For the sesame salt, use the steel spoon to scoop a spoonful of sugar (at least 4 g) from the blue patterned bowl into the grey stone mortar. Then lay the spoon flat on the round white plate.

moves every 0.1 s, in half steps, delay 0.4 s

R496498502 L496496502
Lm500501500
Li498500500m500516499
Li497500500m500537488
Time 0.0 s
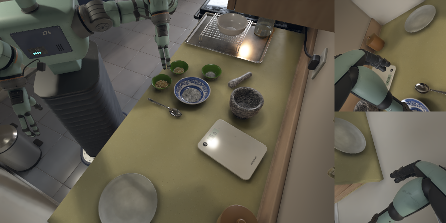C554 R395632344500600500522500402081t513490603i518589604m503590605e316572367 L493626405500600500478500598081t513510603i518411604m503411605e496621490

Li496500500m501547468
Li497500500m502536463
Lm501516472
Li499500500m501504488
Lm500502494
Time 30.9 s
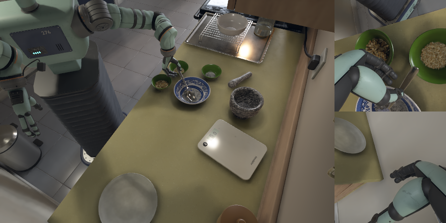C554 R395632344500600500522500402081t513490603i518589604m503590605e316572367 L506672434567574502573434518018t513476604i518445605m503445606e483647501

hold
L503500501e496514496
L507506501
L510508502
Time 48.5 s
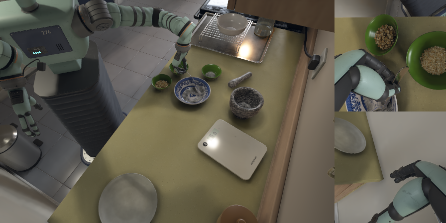C554 R395632344500600500522500402081t513490603i518589604m503590605e316572367 L514672438547587514572452550000t512467604i517458604m503456604e483644503

L484498490521492470500e528458475
L479500486523488471500e537444457
L478500482523484471500i498507497e541430439
L479506479521484470500e541418421
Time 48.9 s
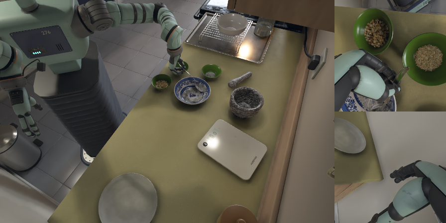C554 R395632344500600500522500402081t513490603i518589604m503590605e316572367 L512671438564571528557431544000t512467603i519458604m503456604e486638503

L478510478518486469500e534412407
L481508485514492469500t503479490i498509496m501509496e521430407
L485500492508498471500
L484502495504504476500
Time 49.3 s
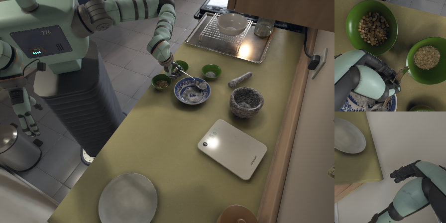C554 R395632344500600500522500402081t513490603i518589604m503590605e316572367 L509671434576544548532411532000t512466603i518457604m503455604e496620489

L482502491503508479500i500511495m500510494
L488500493501508488500
L494498496
L496498500500500500500i498508496m500510494
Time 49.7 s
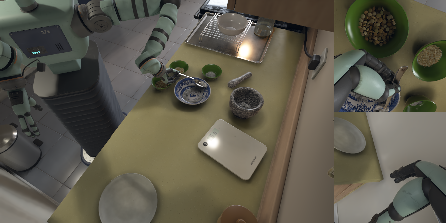C554 R395632344500600500522500402081t513490603i518589604m503590605e316571367 L506672431581524553512404525000t512466603i517457604m504455605e499610475

hold
Lt503479490m499511494
Li500510496m497513493
hold
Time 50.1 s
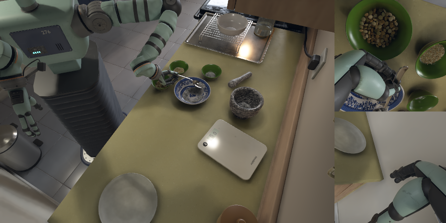C554 R395632344500600500522500402081t513490603i518589604m503590605e316571367 L504672429585517550506403524000t513466603i519457604m505455604e500615471

hold
Li498507497m500509495
Lt503478489i497506497m500508496
hold
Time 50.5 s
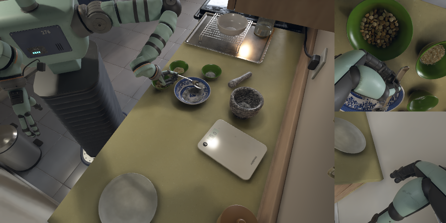C554 R395632344500600500522500402081t513490603i518589604m503590605e316571367 L504672429585517550506403524000t513466604i519457604m506456604e500615471

Li498509496m499510494
Lt503479490i499511495m501508496
Lt503480490i499512495m501506497
hold
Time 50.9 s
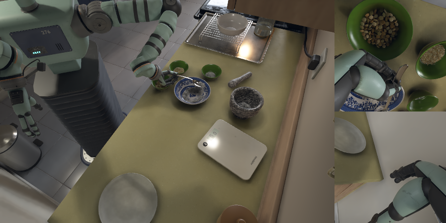C554 R395632344500600500522500402081t513490603i518589604m503590605e316571367 L504672429585517550506403524000t513466603i518456605m504456605e500615471

Li498510495m501508495
hold
hold
Li499512495m500509495
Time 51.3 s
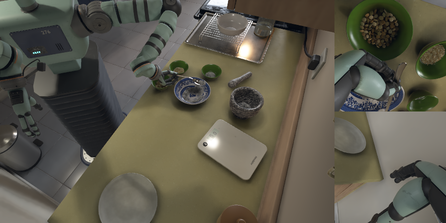C554 R395632344500600500522500402081t513490603i518589604m503590605e316571367 L504672429585518550506403524000t513466603i519456605m503456605e500615471

hold
hold
Li499511495m502506497
hold
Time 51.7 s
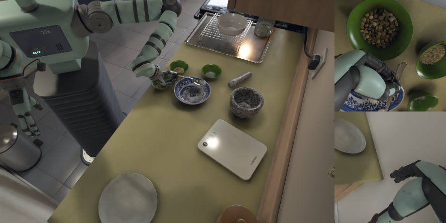C554 R395632344500600500522500402081t513490603i518589604m503590605e316571367 L504672429585518550506403524000t513466603i517456604m504456604e500615471

hold
Lt502480490m501508496
hold
Li498510495m501509495
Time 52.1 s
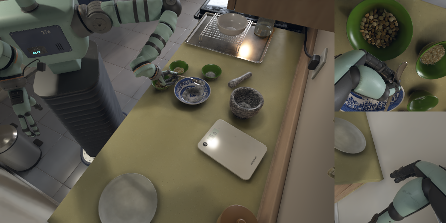C554 R395632344500600500522500402081t513490603i518589604m503590605e316571367 L504672429585518550506403524000t513466603i518456605m503456604e500615471

hold
hold
Li499511495m499511494
hold
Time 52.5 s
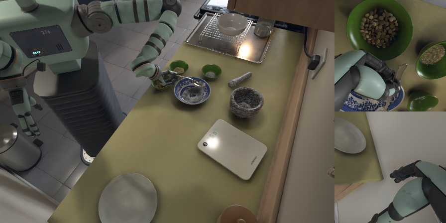C554 R395632344500600500522500402081t513490603i518589604m503590605e316571367 L504672429585518550506403524000t513466603i519457605m503456604e500615471

hold
hold
hold
hold
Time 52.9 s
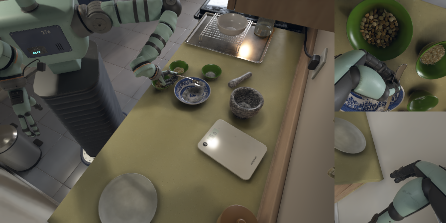C554 R395632344500600500522500402081t513490603i518589604m503590605e316571367 L504672429585518550506403524000t513466603i518456604m505456604e500615471

hold
L505480497499500494500
L515466490499500489500
L534458479499502489500
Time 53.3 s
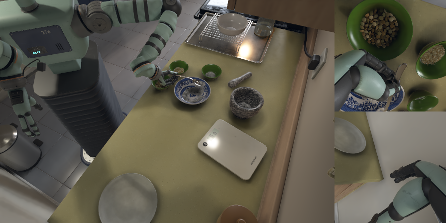C554 R395632344500600500522500402081t513490603i518589604m503590605e316571367 L504672429585518550506403524000t513466603i518456604m504456604e500615471

L551454468500502491500
L560460464499504494500
L565468461496504496500
L567474460496504496500e502534499
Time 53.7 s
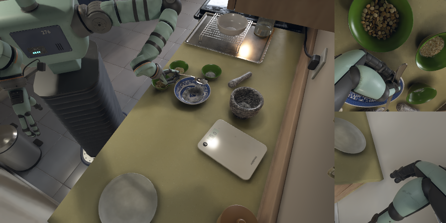C554 R395632344500600500522500402081t513490603i518589604m503590605e316571367 L507668427585514550501403524000t513466603i518456604m504456604e500613470

L567480460496506497500
L568488457495506498500
L568492457495506498500
L568498457495506498500
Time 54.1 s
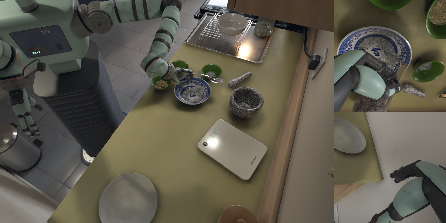C554 R395632344500600500522500402081t513490603i518589604m503590605e316572367 L524660418587511548498403526000t513466603i518456604m504456604e500614469

L565502459495506498500
L552504465496504497500t504480490
L537502475496504497500
L516500488
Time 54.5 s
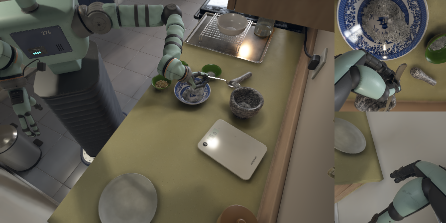C554 R395632344500600500522500402081t513490603i518589604m503590605e316572367 L538659410588512545498404529000t513466603i518456604m504456604e501622467

hold
hold
hold
L496496500495500507500
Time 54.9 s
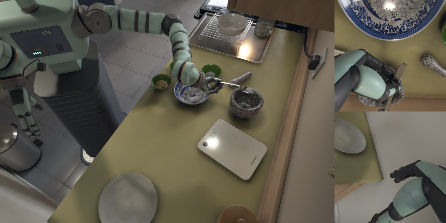C554 R395632344500600500522500402081t513490603i518589604m503590605e316572367 L549660403589513543498405531000t514466603i518456604m504456604e500629461

L495494498488498517500
L494488496486498527500
L494482496486498536500
L497478499484498539500
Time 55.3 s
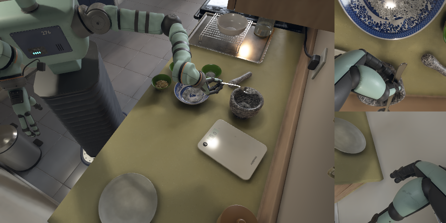C554 R395632344500600500522500402081t513490603i518589604m503590605e316572367 L549660403589513543499405532000t514466603i518456604m504456604e500629461

L501478502484500539500e501496497
L503478505484502539500
L505480506481502538500
L507482510477500534500
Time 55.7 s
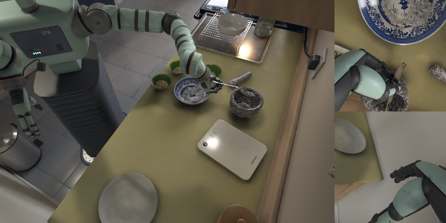C554 R395632344500600500522500402081t513490603i518589604m503590605e316572367 L548659402583538541519411542000t514466603i518456604m504456604e500626461

L508486512474500533500
L509488513471500532500
L509488513471500532500t502480491m500509495
L511488513473500531500
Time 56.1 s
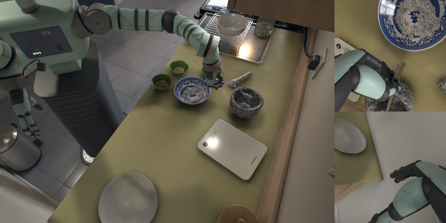C554 R395632344500600500522500402081t513490603i518589604m503590605e316572367 L549656402568566533544428554000t514466603i518456604m504456604e501625462

L511488513472500529500
L507490510478500524500m499511494
L504492509486500516500
L501494506493500508500m499509494
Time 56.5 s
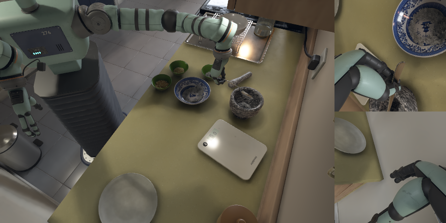C554 R395632344500600500522500402081t513490603i518589604m503590605e315572367 L551655404548586515559455567000t514466603i518456604m505457604e501625464

Lm501504498
Lm502502499
hold
Lm502506497
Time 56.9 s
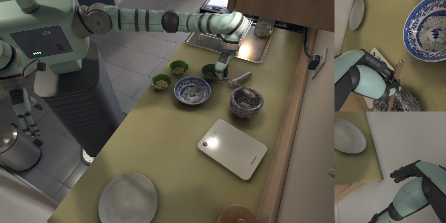C554 R395632344500600500522500402081t513490603i518589604m503590605e315572367 L553654406533594501565476572000t514466604i518456605m502459603e501626463

Lt502481491m501508495
L492492502501500497500
L486488503508500494500m501509495
L477484503516502488500
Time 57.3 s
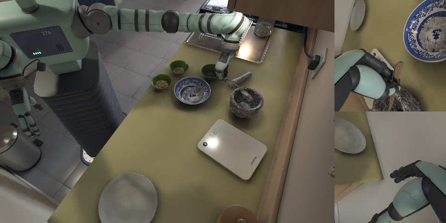C554 R395632344500600500522500402081t513490603i518589604m503590605e315572367 L553654406533594501565476572000t513466603i518456605m503456605e501626462

L466482503522504480500
L450482511525506479500m499511494
L430486521524508481500e498484541
L417492530520510486500e496490546
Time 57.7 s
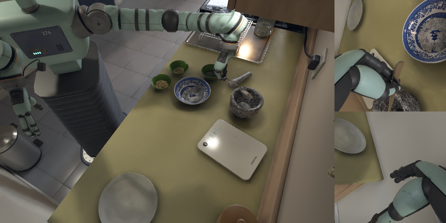C554 R395632344500600500522500402081t513490603i518589604m503590605e315572367 L551653406536593505564471571000t514466603i518456605m505456604e501625463

L410498535516512492500e494494550
L410502540512512496500m500509495e492502546
L410506540507512501500e489512550
L411510542504512504500e488516544
